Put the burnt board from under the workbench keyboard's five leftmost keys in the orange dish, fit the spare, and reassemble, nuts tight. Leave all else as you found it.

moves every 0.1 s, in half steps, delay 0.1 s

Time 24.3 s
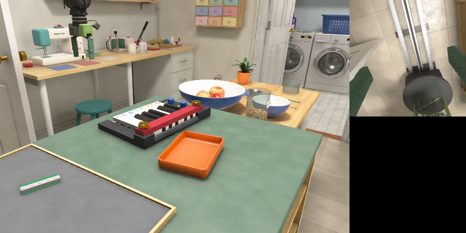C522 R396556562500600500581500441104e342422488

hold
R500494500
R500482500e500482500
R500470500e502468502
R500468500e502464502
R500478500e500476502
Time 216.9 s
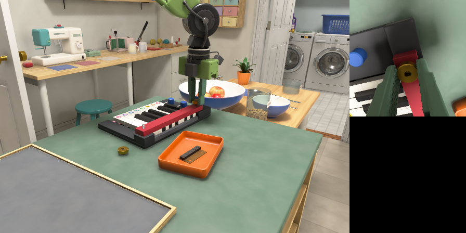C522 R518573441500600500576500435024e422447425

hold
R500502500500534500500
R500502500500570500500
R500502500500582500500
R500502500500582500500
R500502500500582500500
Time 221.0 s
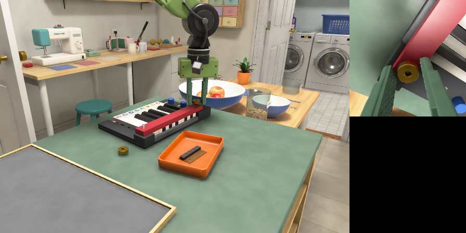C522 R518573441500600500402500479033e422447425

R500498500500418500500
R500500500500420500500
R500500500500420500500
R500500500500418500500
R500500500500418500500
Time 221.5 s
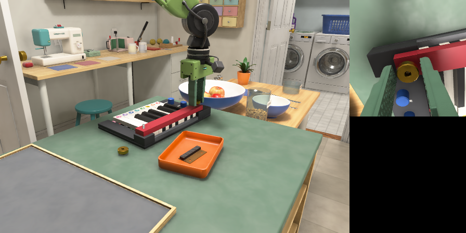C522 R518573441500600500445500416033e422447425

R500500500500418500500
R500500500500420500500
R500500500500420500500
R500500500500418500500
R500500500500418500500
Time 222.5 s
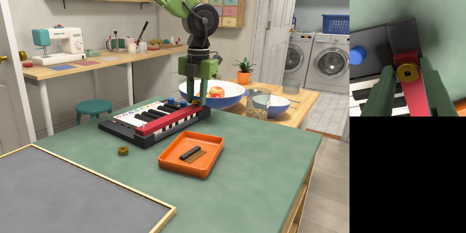C522 R518573441500600500583500445033e422447425

R500500500500418500500
R500500500500420500500
R500500500500420500500
R500500500500418500500
R500500500500418500500
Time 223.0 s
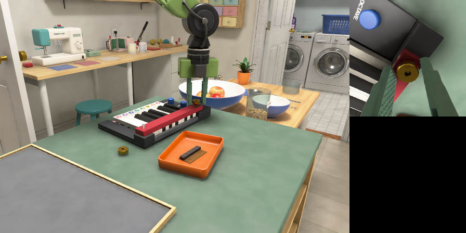C522 R518573441500600500598500519033e422447425

R500500500500420500500
R500500500500420500500
R500500500500418500500
R500500500500418500500
R500500500500420500500
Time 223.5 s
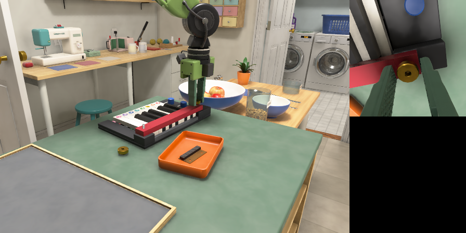C522 R518573441500600500556500583033e422447425

R500500500500420500500
R500500500500428500482
R500500500500460500500
R500500500500488500500
hold
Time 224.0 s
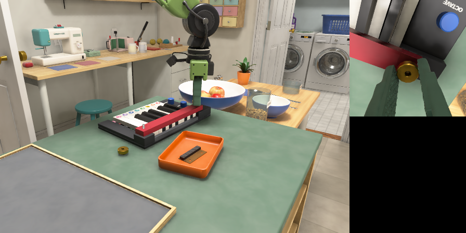C522 R518573441500600500503500600026e422447425

hold
hold
R500500500500512500500
R500500500500542500500
R500500500500568500500
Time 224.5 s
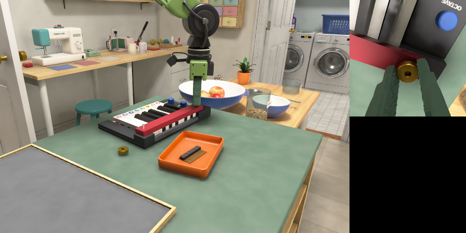C522 R518573441500600500511500599025e422447425

R500500500500580500500
R500500500500582500500
R500500500500582500500
R500500500500582500500
R500500500500580500500
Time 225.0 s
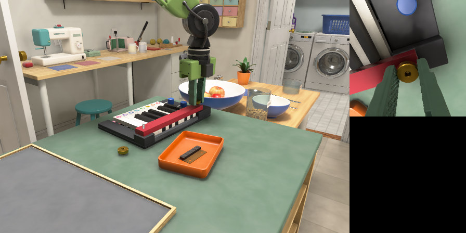C522 R518573441500600500576500564025e422447425

R500500500500580500500
R500500500500582500500
R500500500500582500500
R500500500500582500500
R500500500500582500500
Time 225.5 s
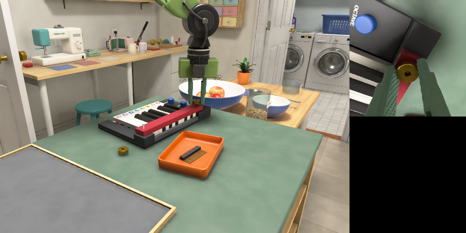C522 R518573441500600500600500492025e422447425

R500500500500580500500
R500500500500580500500
R500500500500582500500
R500500500500582500500
R500500500500582500500
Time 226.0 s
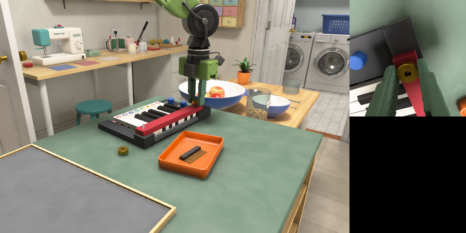C522 R518573441500600500566500424025e422447425

R500500500500582500500
R500500500500580500500
R500500500500580500500
R500500500500582500500
R500500500500582500500
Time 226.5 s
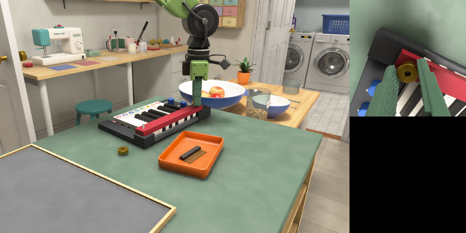C522 R518574441500600500494500400025e422447425

R500500500500582500500
R500500500500582500500
R500500500500580500500
R500500500500580500500
R500500500500582500500
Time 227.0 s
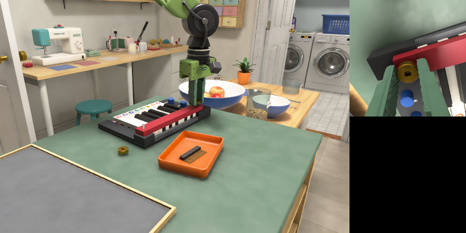C522 R518574441500600500426500433025e422447425

R500500500500582500500
R500500500500582500500
R500500500500582500500
R500500500500580500500
R500500500500580500500
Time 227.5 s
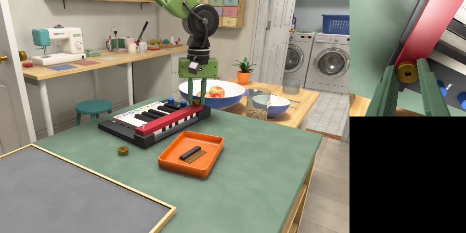C522 R518574441500600500400500505025e422447425

R500500500500582500500
R500500500500582500500
R500500500500582500500
R500500500500582500500
R500500500500580500500
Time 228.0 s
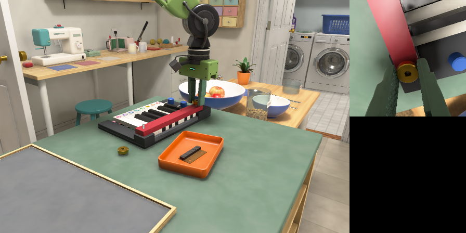C522 R518574441500600500433500574025e422447425

R500500500500564500500
R500500500500534500500
hold
hold
R500500500500500500510
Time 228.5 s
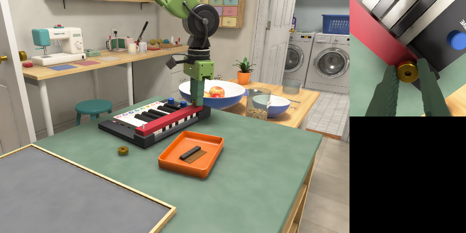C522 R518574441500600500465500594025e422447425

R500500500500500500507
hold
hold
R500500500500496500500
R500500500500468500500
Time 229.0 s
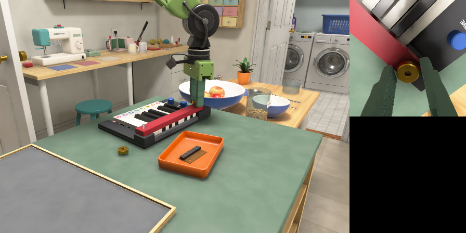C522 R518574441500600500465500594032e422447425

R500500500500436500500
R500500500500422500500
R500500500500418500500
R500500500500418500500
R500500500500420500500
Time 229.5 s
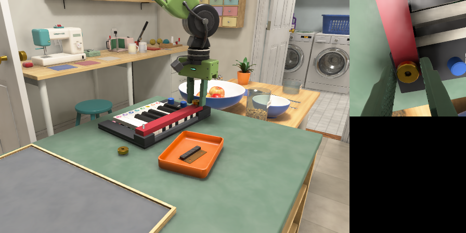C522 R518574441500600500416500554032e422447425

R500500500500420500500
R500500500500418500500
R500500500500418500500
R500500500500418500500
R500500500500418500500
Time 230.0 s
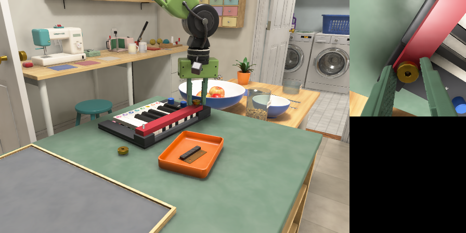C522 R518574441500600500402500480032e422447425

R500500500500420500500
R500500500500420500500
R500500500500418500500
R500500500500418500500
R500500500500420502500
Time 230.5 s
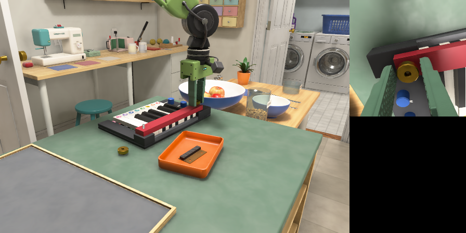C522 R518574441501600500445500417032e422447425

R500500500500420502500
R500500500500418500500
R500500500500418500500
R500500500500418500500
R500500500500420500500
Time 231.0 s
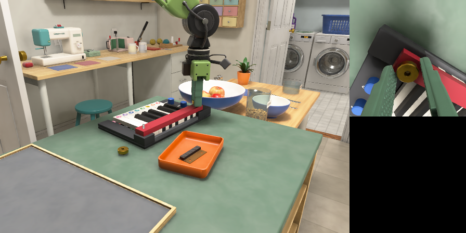C522 R518574441500600500519500402032e422447425

R500498500500420500500
R500500500500418500500
R500502500500418500500
R500500500500418500500
R500500500500420500500
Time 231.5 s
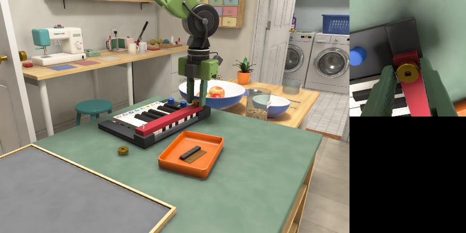C522 R518574441500600500583500444032e422447425

R500500500500420500500
R500500500500418500500
R500500500500418500500
R500500500500418500500
R500500500500420500500
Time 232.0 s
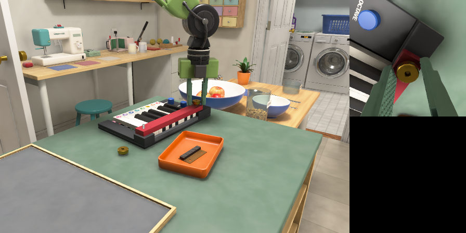C522 R518574441500600500598500518032e422447425

R500500500500420500500
R500500500500418500500
R500500500500418500500
R500500500500418500500
R500500500500420500500
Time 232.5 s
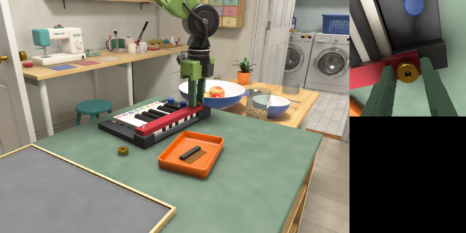C522 R518574441500600500557500582032e422447425

R500500500500420500500
R500500500500426500483
R500500500500456500500
hold
hold
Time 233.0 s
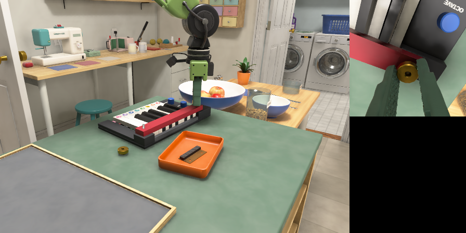C522 R518574441500600500503500600024e422447425

hold
hold
R500500500500508500500
R500500500500538500500
R500500500500568500500
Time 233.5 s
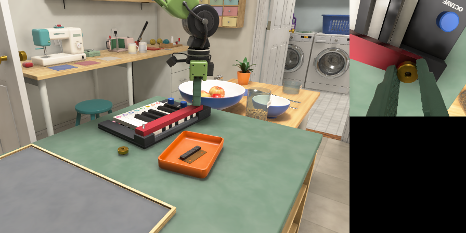C522 R518574441500600500509500600024e422447425

R500500500500580500500
R500500500500580500500
R500500500500580500500
R500500500500582500500
R500500500500582500500
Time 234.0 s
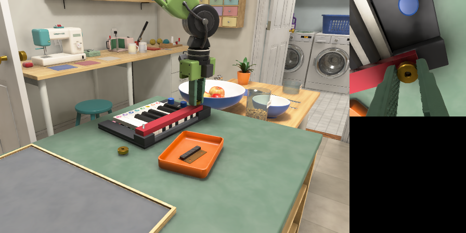C522 R518574441500600500575500566024e422447425

R500500500500582500500
R500500500500582500500
R500500500500580500500
R500500500500580500500
R500500500500582500500
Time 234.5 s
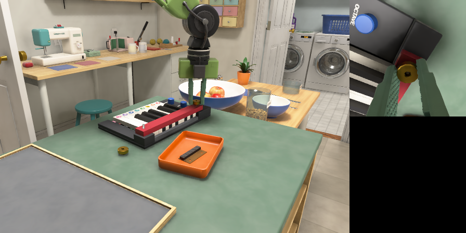C522 R518574441500600500600500495024e422447425

R500500500500582500500
R500500500500582500500
R500500500500582500500
R500500500500580500500
R500500500500580500500
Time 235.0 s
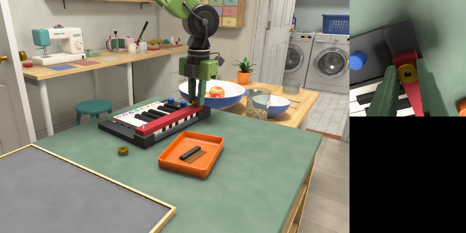C522 R518574441500600500567500426024e422447425

R500500500500582500500
R500500500500582500500
R500500500500582500500
R500500500500582500500
R500500500500580500500
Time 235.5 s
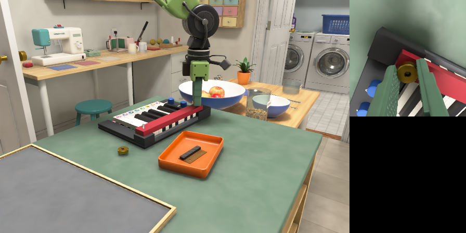C522 R518574441500600500495500400024e422447425

R500500500500580500500
R500500500500582500500
R500500500500582500500
R500500500500582500500
R500500500500582500500
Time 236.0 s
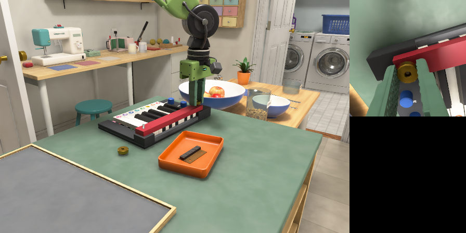C522 R518574441500600500427500432024e422447425

R500500500500580500500
R500500500500580500500
R500500500500582500500
R500500500500582500500
R500500500500582500500
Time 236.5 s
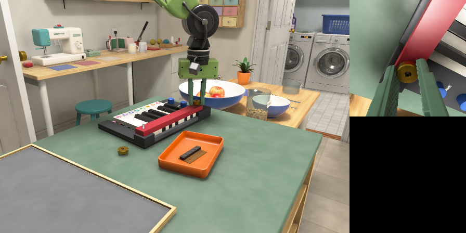C522 R518574441500600500400500503024e422447425

R500500500500582500500
R500500500500580500500
R500500500500580500500
R500500500500582500500
R500500500500582500500
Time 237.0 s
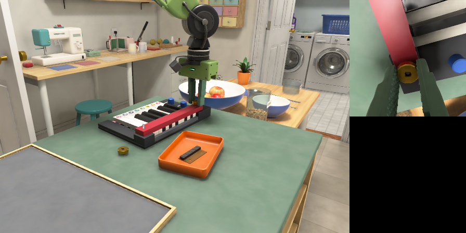C522 R518574441500600500431500572024e422447425

R500500500500568500500
R500498500500536500500
hold
hold
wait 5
R500496500500500500510
